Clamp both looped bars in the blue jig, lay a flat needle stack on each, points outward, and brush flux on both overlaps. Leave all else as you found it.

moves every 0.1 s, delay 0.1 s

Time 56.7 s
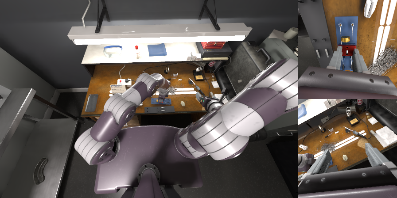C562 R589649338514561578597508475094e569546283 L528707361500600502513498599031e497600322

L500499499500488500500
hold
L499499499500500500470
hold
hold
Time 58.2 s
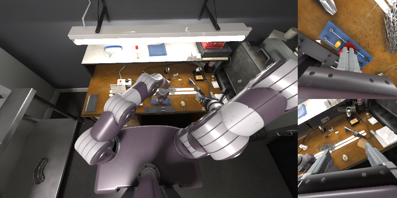C562 R589649338514561578597508475094e569546283 L528708361500600502591499540005e498600323

L500501500499556501500
L500501500500552500500
L500501500500533500500
hold
hold
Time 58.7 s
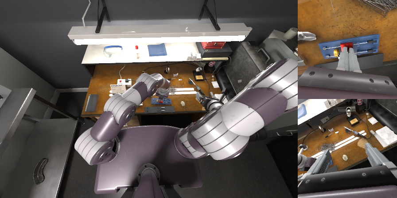C562 R590649338514561578597508475094e569546283 L528708361500600501593500463005e497600323

hold
L499499500
hold
L499499499500500500500
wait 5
L499499499500500500527
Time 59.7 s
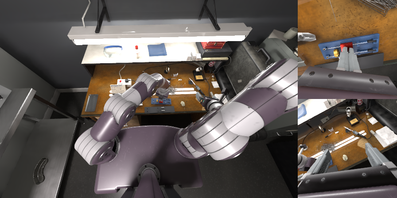C562 R589649338514561578597508475094e569546283 L528708360500600501593500463004e497600322

hold
hold
hold
L499497499
L499489499501498500500
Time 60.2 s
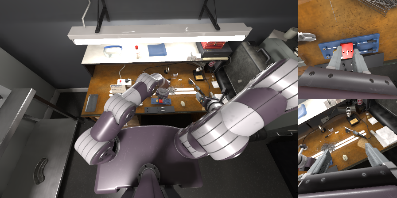C562 R589649338514561578597508475094e569546283 L528708360500600501593500463031e497600322

L499483500501493500500
L497487499500481500500
L494495499500469500500
L492500498500462500500
L492500499500460500500
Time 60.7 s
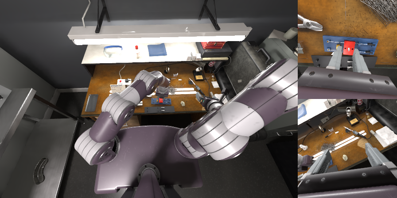C562 R589649338514561578597508475094e569546283 L527703361500600501600500494031e496596322

L492499499500459500500
L492499499501459500500
L492499498501459500500
L491500498500459500500
L492499499500459500500
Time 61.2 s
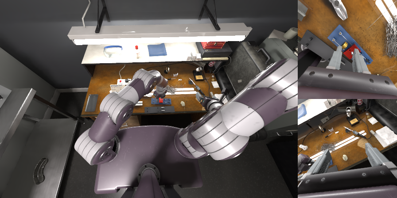C562 R589649338514561578597508475094e569546283 L523703360500600501577499564031e495594323

L492499499500459500500
L492499499500459500500
L492500498500462500500
L494502498500470500500
L496503499500480500500
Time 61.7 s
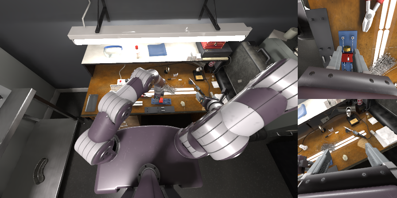C562 R589649338514561578597508475094e569546283 L519703360500600500517500599031e493593323

L497502500501490500500
hold
L499499499
hold
hold
L499501499
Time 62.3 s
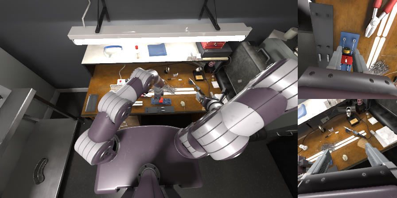C562 R589649338514561578597508475094e569546283 L518704360500600501503499600031e492594324

L499503499499500500500
L499505499
L499505499
L499504498
L499504498
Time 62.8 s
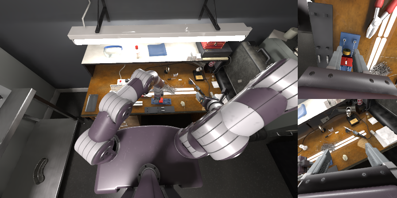C562 R589649338514561578597508475094e569546283 L518707360500600500503500600031e492596324

L499504499
L499504499
L500504499
L500504499
L499503499
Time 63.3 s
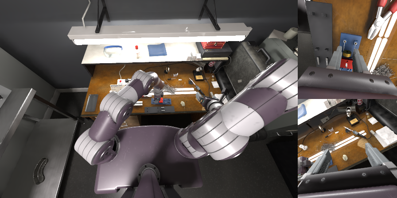C562 R589649338514561578597508475094e569546283 L518709360500600500503500600031e493598324

L499502499
L499502499
L499502499
L499502499
L499499499
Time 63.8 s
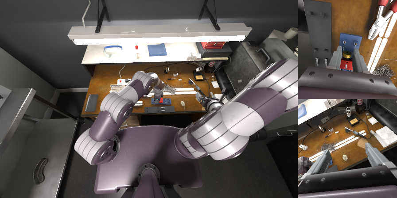C562 R589649338514561578597508475094e569546283 L518710360500600500503500600031e493599325

hold
hold
hold
hold
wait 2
L499498500500500500496
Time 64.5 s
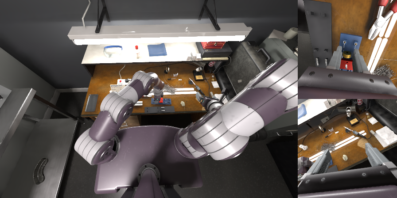C562 R589649338514561578597508475094e569546283 L518710360500600500503500600031e493599325

hold
L499499500500500500496
hold
L499499499500500500496
hold
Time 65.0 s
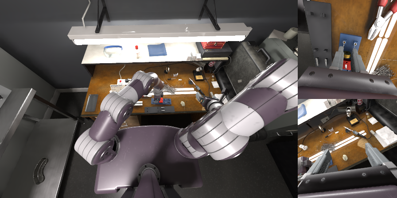C562 R589649338514561578597508475094e569546283 L518710360500600500503500600021e493599325

L499499499500500500496
hold
L500499499500500500496
L500499500501500500505
hold
L499499499
hold
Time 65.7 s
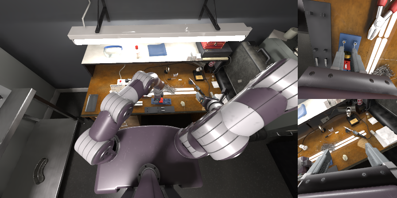C562 R589649338514561578597508475094e569546283 L518710360500600500504500600021e493599324

hold
hold
Re499500500 Le502497505
hold
hold
L500492500
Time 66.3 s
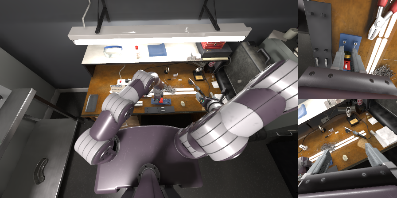C562 R589649338515561578597508475094e568546283 L518711360499600500503500600021e493599325

L500483499
L500476499500502500500
L500476498501504501500
L503482497505509503500
L507491496509516505500
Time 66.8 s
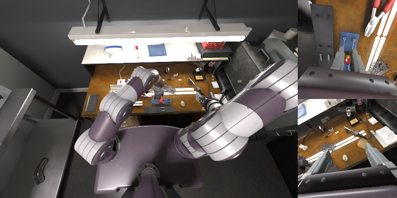C562 R589649338514561578597508475094e569546283 L518703360499600501506499600021e493591324

L509498494511521507500
L511500494513523508500
L512500494514524508500
L513499494514524507500
L512499493514524507500
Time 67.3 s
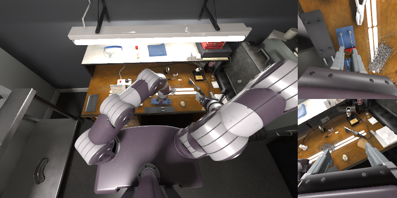C562 R589649338514561578597508475094e568546283 L523701358491597523542483589021e500588316

L513498494513524507500
L513498494513524508500
L514498494514524508500
L515498493514524507500
L515498493514525507500
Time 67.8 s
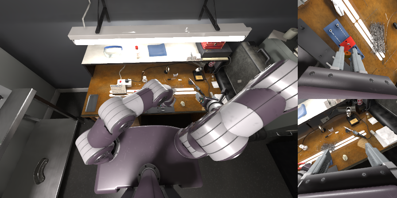C562 R589649338514561578597508475094e568546283 L530701354494587549577473557021e505591305

L515498492514525507500
L515498492514524507500
L516498492513524507500
L515499492513524508500
L516498491514524508500
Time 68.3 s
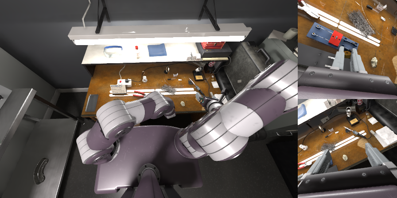C562 R589649338514561578597508475094e568546283 L538701350510573568596476512021e506597295

L516498491514524507500
L516498490513525507500
L515499490512524507500
L512503491511520506500
L508510494508514504500
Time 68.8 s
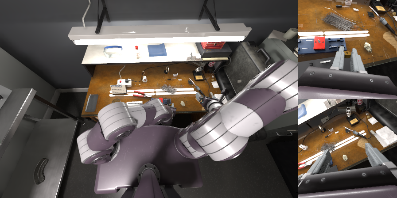C562 R589649338514561578597508475094e568546283 L547700346532558575594492466021e505603291

L505514497504508502500
Re500500500 L499520496e526511514
L499497500500500500500e500498500
hold
L499490501
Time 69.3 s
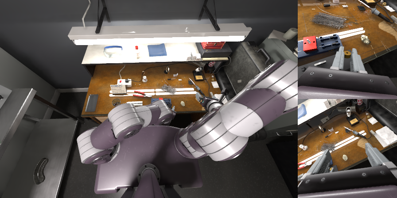C562 R589649338514561578597508475094e568546283 L549705344540553575588499453021e508608292

hold
hold
hold
L499499501 B499500500
L499499504 B496500500
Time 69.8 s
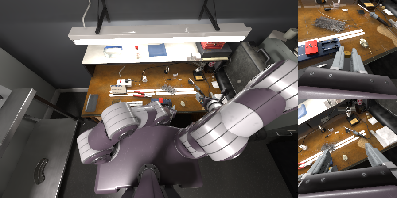C562 R589649338514561578597508475094e568546283 L550702345540553575589499454021e505607291

L499499506 B493500500
L499498508 B491500500
L498498510 B489500500
L498499513 B487500500
L498499514 B486500500
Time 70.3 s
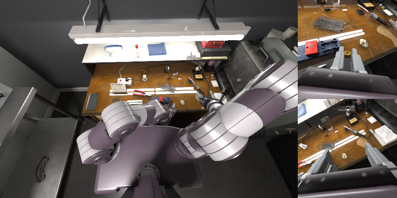C562 R589649338514561578597508475094e568546283 L550702349540553575589499454021e504608293

L498499514 B486500500
L498499514 B486500500
L498499513 B487500500
L498499511 B489500501
L498499509 B491500501
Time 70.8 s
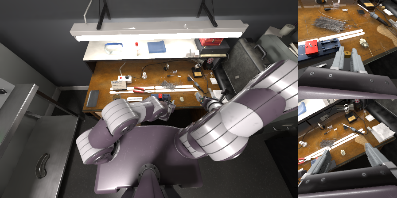C562 R589649338514561578597508475094e568546283 L549702357540553575589499454021e502609298

L499500507 B493500500
L499499504
L499499502
hold
hold
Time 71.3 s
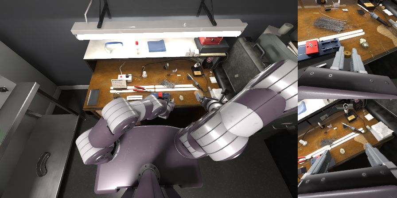C562 R589649338514561578597508475094e568546284 L549702360540553575589499454021e502609300

hold
hold
L499500499
L499502499
L499503499
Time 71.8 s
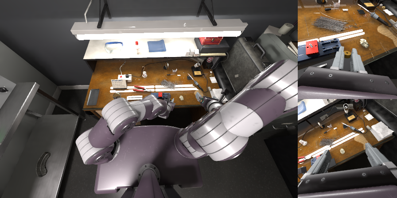C562 R589649338514561578597508475094e568546283 L549703360540553575589499454021e502609300

L499504498
L499504498
L499504498
L499504498
L498504498
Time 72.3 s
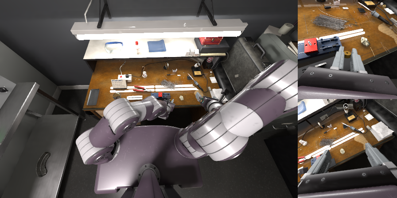C562 R589649338514561578597508475094e568546283 L549705359540553575589499454021e502612299

L498504498
L499504498501501500500
L499504498
L499504498
L499503499
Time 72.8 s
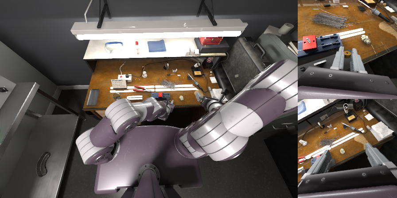C562 R589649338514561578597508475094e568546283 L549708359540552575588499453021e502614299

L499502499
L499502499
L499502499
L500502500
L500502500
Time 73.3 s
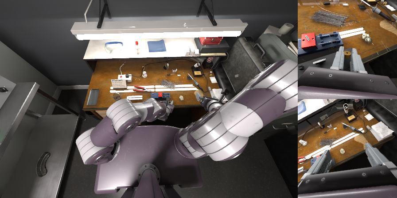C562 R589649338514561578597508475094e568546283 L548710358540552575588499453021e502616299

L499502499
L499502499
L499502499
L499502499
L499502499
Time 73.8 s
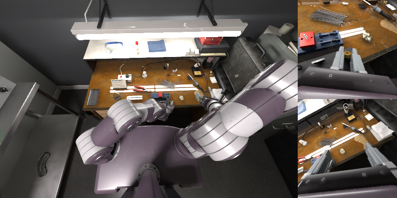C562 R589649338514561578597508475094e568546283 L549711359540552575588499453021e502618299

L499499499
hold
hold
hold
hold
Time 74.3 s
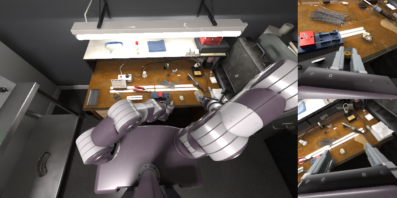C562 R589649338514561578597508475094e568546283 L549711358540552575588499453021e502618299

hold
L499500499
L498501498
L498502497
L497502496499500501512
hold
L499501498
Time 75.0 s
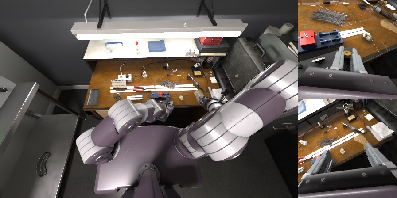C562 R589649338514561578597508475094e568546283 L548712358540552575588500453025e502618299

hold
hold
hold
L499493499
L499487500500499500500
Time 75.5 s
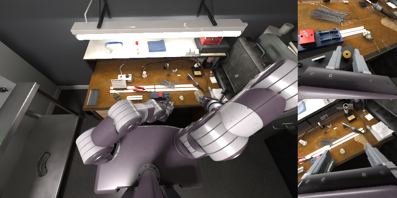C562 R589649338514561578597508475094e568546283 L548712357540553575588500453033e502618299

L499482501500496499500
L500481504499490498503
L501485509498478495500
L502492512496468493500
L501497510493463491500
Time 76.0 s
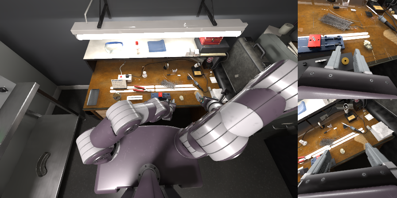C562 R589649338515561578597508475094e569546283 L549704360526553581596494473036e505612297

L500498507490462489500
L498499503488463487500
L497499500486465486500
L496499498484466485500
L496501496482467484500
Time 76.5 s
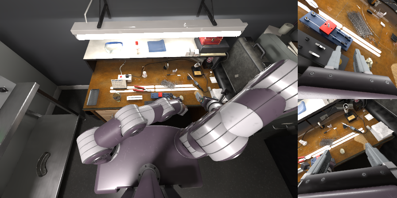C562 R589649338515561578597508475094e568546283 L549704363488569571588475540036e514613298

L497503494481469483500
L497503493480470483500
L496504492478470482500
L496505490478471482500
L497505490478472482500
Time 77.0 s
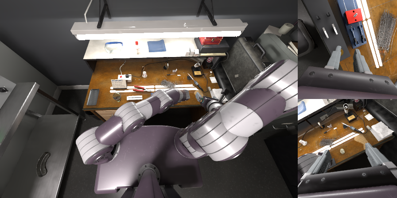C562 R589649338514561578597508475094e568546283 L548706359484593532545478587036e513611307

L498506490479474483500
L498506492484480487500
L498506495489487492500
L498504497494494496500
hold
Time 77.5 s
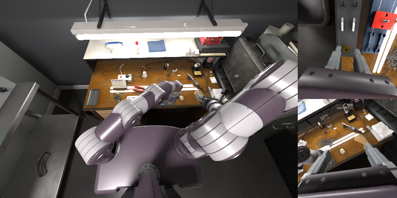C562 R589649338514561578597508475094e568546283 L548709356499600501509499600036e506612316

hold
hold
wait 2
L498500499
hold
hold
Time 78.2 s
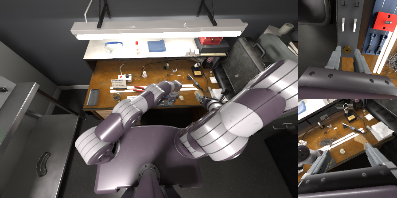C562 R589649338514561578597508475094e568546283 L547709356500600500509500600036e506613317

hold
L499500499
L500501499
L500503499
L500504498
L500504499
L501503499
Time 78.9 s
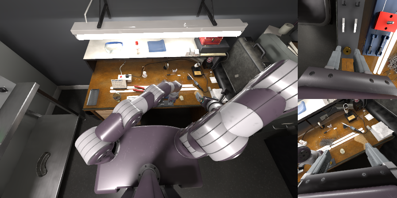C562 R589649338514561578597508475094e568546283 L547711356500600500509500600036e506614317

L500503499
L500503499
L499504499
L499504499
L499504499
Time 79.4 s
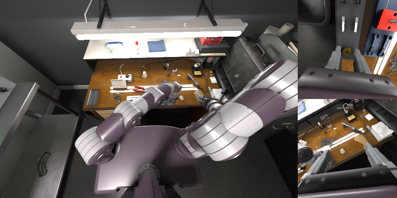C562 R589649338514561578597508475094e568546283 L548713356500600500509500600036e506617316

L499502499
L499501499
L499501499
L499501499
L499501499
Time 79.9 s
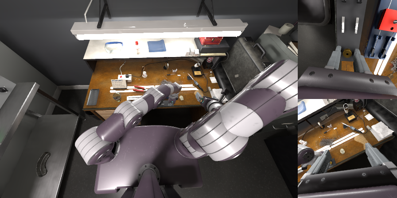C562 R589649338514561578597508475094e568546283 L548715356500600500509500600036e505619316

L500501499
L499499499
hold
hold
hold
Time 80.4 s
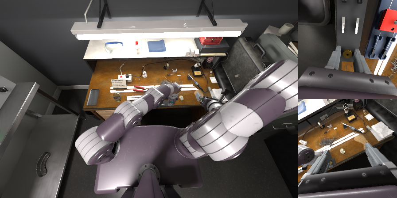C562 R589649338514561578597508475094e568546283 L548715356500600500509500600036e506619316

hold
hold
L500498500
L501497500501499500464
hold
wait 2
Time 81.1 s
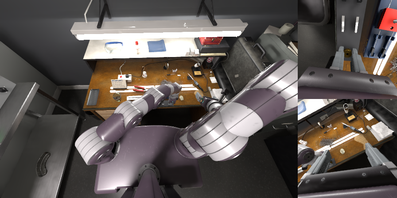C562 R589649338514561578597508475094e568546283 L548715356500600501508499600022e506619316

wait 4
L500498499
hold
hold
hold
L499486499
L499474500500498500500
